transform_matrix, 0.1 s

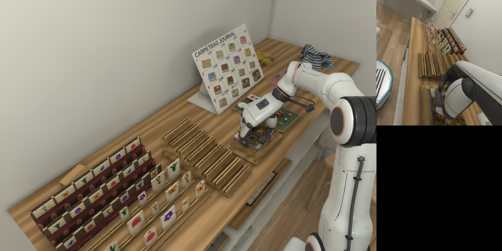R 449 -274 865, 0 0 -100, 56 83 0, 1, tips 24 51 155, 26 85 157, 9 61 105, -14 57 94, -30 55 85. Base. Camera 92 474 1634, 52 -56 -65, -75 -66 -3
matrix: -0.831 0.556 0.003 0.449 0.556 0.831 0.004 -0.274 0.000 0.004 -1.000 0.865; gripper: 0.001; thumb: 0.024 0.051 0.155; index: 0.026 0.085 0.157; middle: 0.009 0.061 0.105; ring: -0.014 0.057 0.094; little: -0.030 0.055 0.085
base: 0.000 0.000 0.000

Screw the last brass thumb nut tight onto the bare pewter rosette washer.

matrix: -0.812 0.584 0.002 0.449 0.584 0.812 0.004 -0.274 0.001 0.004 -1.000 0.865; gripper: 0.000; thumb: 0.025 0.058 0.151; index: 0.028 0.074 0.152; middle: 0.009 0.060 0.100; ring: -0.014 0.057 0.090; little: -0.029 0.055 0.081
